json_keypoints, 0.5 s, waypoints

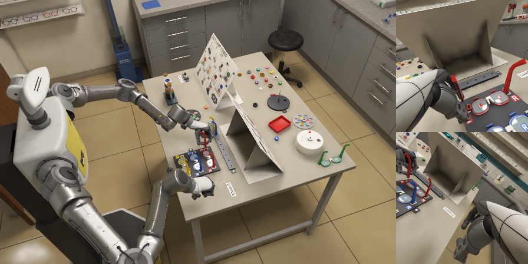R 571 -270 150, 0 0 -100, 99 12 0, 12, tips 16 31 122, 18 71 123, 7 46 80, -11 43 71. L 692 72 52, -1 -37 -93, -100 1 1, 0, tips 18 -40 122, 20 -63 124, 7 -49 67, -12 -46 60. Base. Camera 411 -930 1298, 16 65 -74, 95 -31 -7
{"right": {"points": [571.0, -270.4, 270.0, 555.4, -272.3, 150.0, 586.8, -268.5, 150.0], "thumb": [16.4, 30.7, 122.2], "index": [18.1, 70.7, 123.2], "middle": [7.0, 46.5, 80.0], "ring": [-10.7, 43.5, 71.3]}, "left": {"points": [693.6, 116.6, 163.4, 682.5, 71.9, 52.2, 702.5, 71.6, 52.1], "thumb": [17.9, -39.6, 121.7], "index": [19.5, -62.9, 123.6], "middle": [6.9, -48.6, 67.3], "ring": [-11.6, -46.4, 60.0]}, "base": [0.0, 0.0, 0.000]}

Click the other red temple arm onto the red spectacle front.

{"right": {"points": [570.8, -270.3, 270.4, 555.1, -272.2, 150.4, 586.8, -268.3, 150.4], "thumb": [16.1, 31.3, 122.0], "index": [18.4, 70.7, 123.3], "middle": [7.0, 46.6, 80.2], "ring": [-10.7, 43.5, 71.4]}, "left": {"points": [693.9, 107.5, 160.1, 683.3, 62.6, 48.9, 703.3, 62.4, 48.9], "thumb": [18.3, -48.1, 119.1], "index": [20.6, -54.9, 120.1], "middle": [6.9, -47.8, 68.0], "ring": [-11.6, -46.4, 59.9]}}
